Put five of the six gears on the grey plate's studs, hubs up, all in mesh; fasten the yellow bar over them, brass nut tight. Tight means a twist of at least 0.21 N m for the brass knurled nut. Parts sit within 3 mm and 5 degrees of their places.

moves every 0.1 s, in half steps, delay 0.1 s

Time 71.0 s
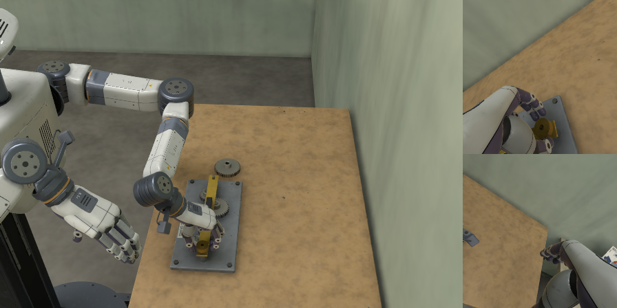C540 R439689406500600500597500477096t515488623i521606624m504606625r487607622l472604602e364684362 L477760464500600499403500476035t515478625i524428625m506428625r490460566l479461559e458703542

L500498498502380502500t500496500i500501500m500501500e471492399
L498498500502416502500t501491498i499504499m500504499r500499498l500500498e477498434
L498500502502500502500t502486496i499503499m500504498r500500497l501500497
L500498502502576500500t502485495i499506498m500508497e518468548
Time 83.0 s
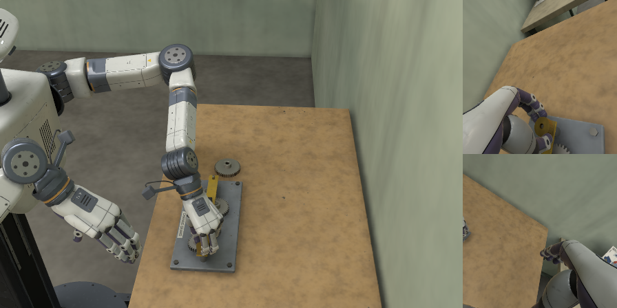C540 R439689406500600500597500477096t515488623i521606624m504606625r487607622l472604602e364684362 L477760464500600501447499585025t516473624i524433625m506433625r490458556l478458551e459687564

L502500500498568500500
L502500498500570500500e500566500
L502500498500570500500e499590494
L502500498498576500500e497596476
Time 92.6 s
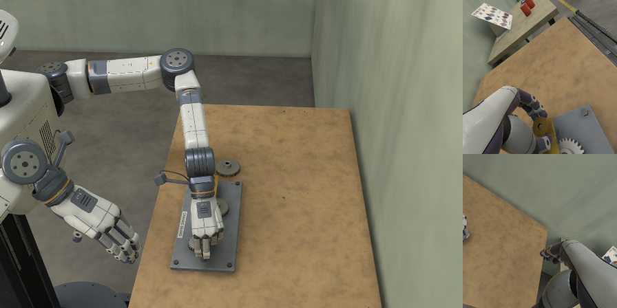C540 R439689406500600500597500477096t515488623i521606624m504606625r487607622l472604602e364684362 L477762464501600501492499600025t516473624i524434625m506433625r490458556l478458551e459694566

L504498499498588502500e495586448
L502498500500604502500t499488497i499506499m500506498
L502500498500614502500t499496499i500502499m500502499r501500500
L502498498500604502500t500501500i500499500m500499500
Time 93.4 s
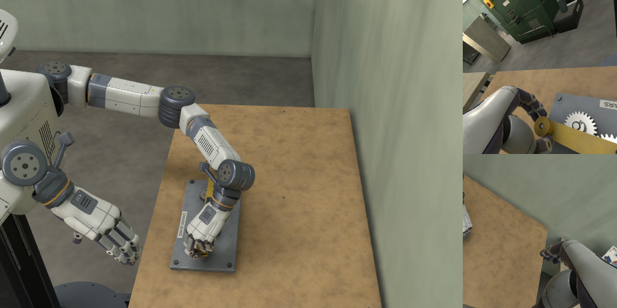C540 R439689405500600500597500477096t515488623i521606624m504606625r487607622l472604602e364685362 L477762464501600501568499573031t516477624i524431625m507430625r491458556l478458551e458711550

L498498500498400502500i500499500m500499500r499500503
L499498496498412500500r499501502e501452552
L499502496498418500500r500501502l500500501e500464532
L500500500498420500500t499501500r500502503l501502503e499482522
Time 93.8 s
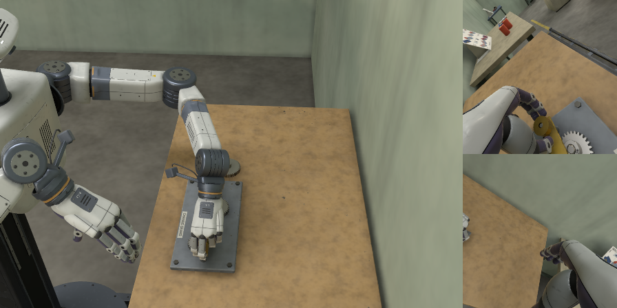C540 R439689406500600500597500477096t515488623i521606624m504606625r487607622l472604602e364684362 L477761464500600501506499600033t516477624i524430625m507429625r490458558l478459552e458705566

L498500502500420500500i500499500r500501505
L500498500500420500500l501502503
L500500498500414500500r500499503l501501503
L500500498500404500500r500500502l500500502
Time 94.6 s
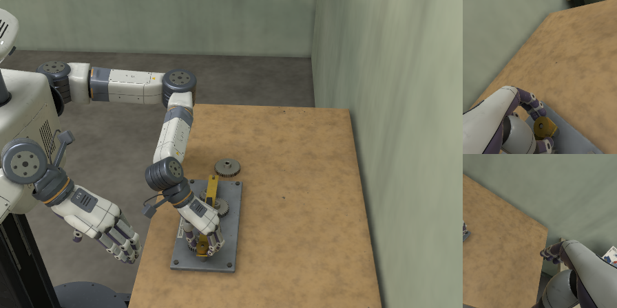C540 R439689406500600500597500477096t515488623i521606624m504606625r487607622l472604602e364685362 L477761464499600499406500535034t515478624i524429625m507429625r490460565l479461558e459705557

L498502500502380500500l500500501e486510389
L498502500504380499500e482482391
L498502500504378501500t500490500i500510500m500510500e476476392
L500498500502380502500t500497500i500501500m500501500e473478401
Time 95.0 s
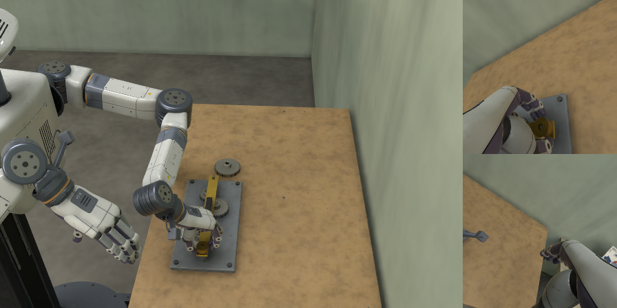C540 R439689406500600500597500477096t515488623i521606624m504606625r487607622l472604602e364685362 L477762464500600499411499454034t515478624i524429625m507429625r490460566l479461559e457707536

L498498500502402502500i500502500m500502500e474484427
L498498500502446500500t501498499i499501499m500502499
Lt501491498i499507499m499506498r500500498l500499499
L500502502500498500500t502484496i499509498m499509497r500500497l501500497
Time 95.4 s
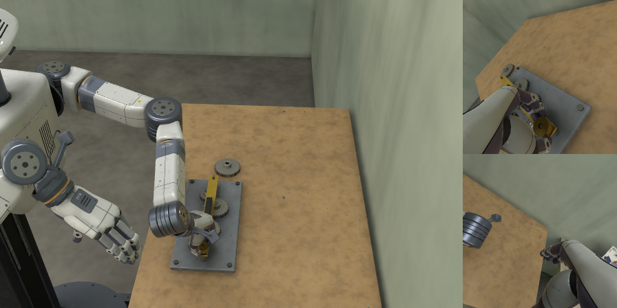C540 R439689406500600500597500477096t515488623i521606624m504606625r487607622l472604602e364684362 L477761464500600500457500410028t515475624i524432625m507432625r490460566l479461559e452703521

L500500500t502482496i499509498m499509497l501499497
L500500500500506500500r500500497
L500500500500542500500r500500497l501499497e513480524
L500500500500586500500t501488497i499506499m500505499
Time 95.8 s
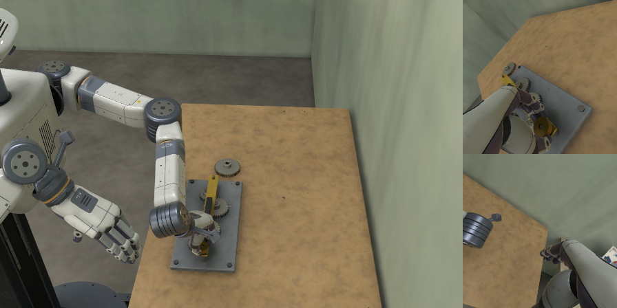C540 R439689406500600500597500477096t515488623i521606624m504606625r487607622l472604602e364684362 L477761464500600500457500410025t515474624i524434625m506434625r490460563l479461557e452703521

L500500502500612502500r500500497
L500500502500618502500t500488497m501506498r500500497l500500498e526464591
L500502500500618500500t499486496i499508498l500500498
L500502500500618500500t499484496m500507498r499499497l500500498
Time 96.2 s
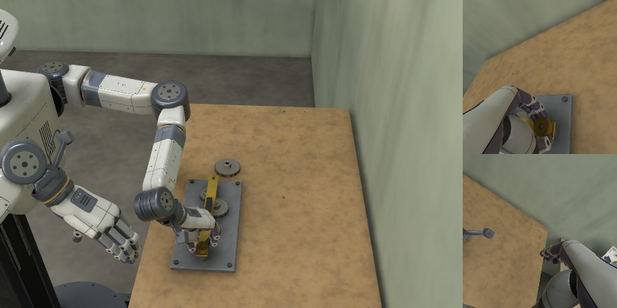C540 R439689406500600500597500477096t515488623i521606624m504606625r487607622l472604602e364685362 L477761464500600500409500458025t516474624i524434626m506434625r491460559l479460554e457697535

Re500502500 L500502500500618500500t499483495i499509497l500499498e509480604
L502500500498618500500m500508497
L502500502498610502500r500499499l500499499e499486585
L500500502498602502500e496480563
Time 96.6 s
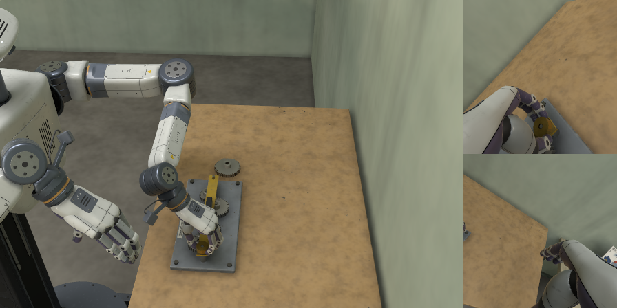C540 R439689406500600500597500477096t515488623i521606624m504606625r487607622l472604602e364684362 L477761464500600501408500539024t515473624i524434625m506434625r490459557l479459551e460692555

L500502500498590500500e495474541
L500500500498580500500r500498499l500499500
L502500500498570502500
L502500500500566502500
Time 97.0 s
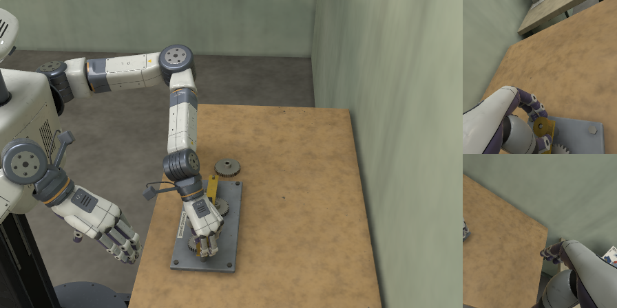C540 R439689406500600500597500477096t515488623i521606624m504606625r487607622l472604602e364684362 L477761464501600501451500587024t514473624i524434625m506434625r490458556l478459551e459688564

L502500500500566500500
L502500500498566500500e501574504
L502500500498568500500e499592494
L502500500498576500500e495600476
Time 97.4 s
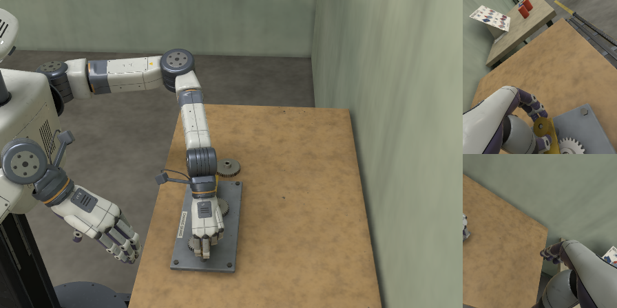C540 R439689406500600500597500477096t515488623i521606624m504606625r487607622l472604602e364684362 L477761464500600501494499600024t514473624i524434625m506434625r490457556l478458551e459695566

L502500500500592500500e495578444
L502500500500608500500t500489498i499505499m500505499
L502500498500616500500t500498500i500501500m500501500
L500500498500598500500t500502500i500499500m500499500
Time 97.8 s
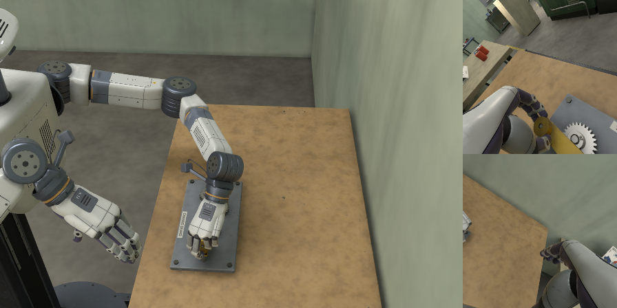C540 R439689406500600500597500477096t515488623i521606624m504606625r487607622l472604602e364684362 L477761464500600500554500584024t515473624i524434625m506434625r490457556l478458551e458710556

L500500498502534500500t499504500i500497500m500496500
L500500500502462500500i500496500e503498542
L501500504502412498500i500497500m500497500
L501498506502394498500
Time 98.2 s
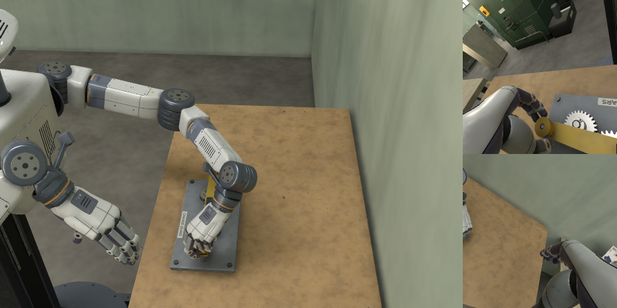C540 R439689405500600500597500477096t515488623i521606624m504606625r487607622l472604602e364684362 L477762464500600500574500567032t514477624i525431625m506431625r490457556l478458551e458711547

L500498502500398500500i500499500m500499500r500502504l501502502e501472587
L500498498498406500500i499499500l500501503
L498500498500414500500t501500500m500499500r500503504l501502506
L498500498498418500500r500501505l500501504e498482531
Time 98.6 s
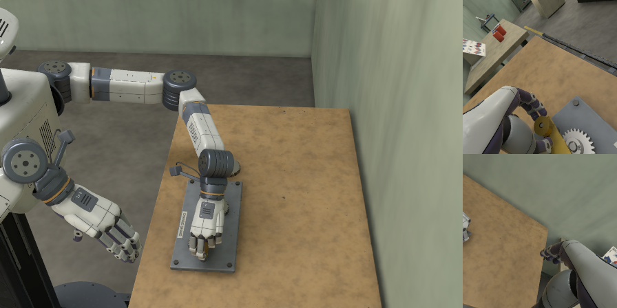C540 R439689406500600500597500477096t515488623i521606624m504606625r487607622l472604602e364684362 L477761464500600501514499599033t514478624i524429625m506429625r490458558l479459553e458706565

L498500500498418500500i500499500e496516515
L498502500500412500500r500500504l500500502e492556499
L500500498500402500500e487584479
L502500498500392498500r500500502l500500502
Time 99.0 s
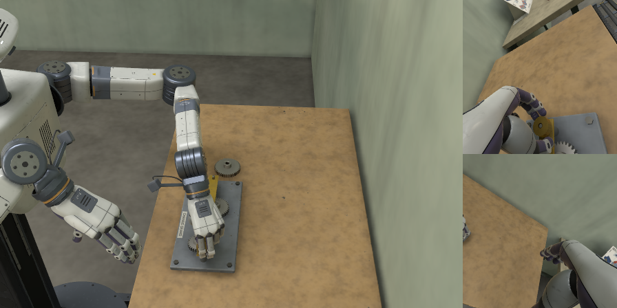C540 R439689406500600500597500477096t515488623i521606624m504606625r487607622l472604602e364684362 L477762465499600501457499590034t515478624i524428625m506429625r490460563l478460557e457708568

L502500500500386498500r500500502
L502498498502388498500t500491500i500509500m500510500l501501502
L500500498502404500500t500497500i500501500m500502500l501501501
L500500500502430500500i500502500m500502500
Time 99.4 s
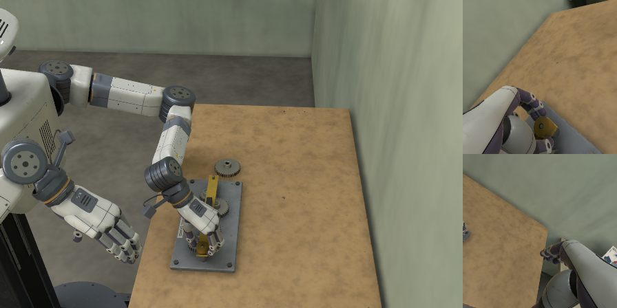C540 R439689406500600500597500477096t515488623i521606624m504606625r487607622l472604602e364684362 L477761464500600499406500535032t515476624i524430625m506430625r490460566l478461559e456719557

L500502500502462500500t501497499i500501499m500502499
Lt501490498i499506499m500507498r500500498l500500499
Lt501486497i499508499m500508498r500500497l500500497
Lt501488497i499505499m500506498l501500497
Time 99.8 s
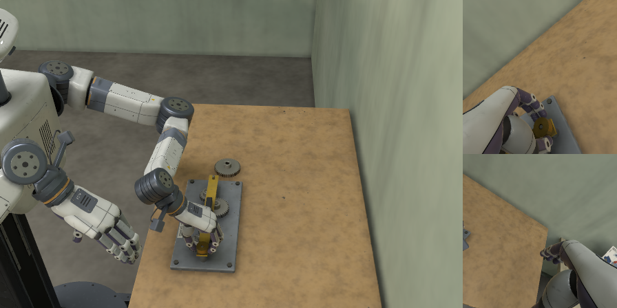C540 R439689406500600500597500477096t515488623i521606624m504606625r487607622l472604602e364684362 L477761464500600499400501504027t514475624i524433625m507433625r490460566l479461559e455721549

Lt501487497i499505499m499507498r500500497
L500500500500530502500r500500497l501499497
L500500500500570502500e506486562
L500500502500600500500r500500497
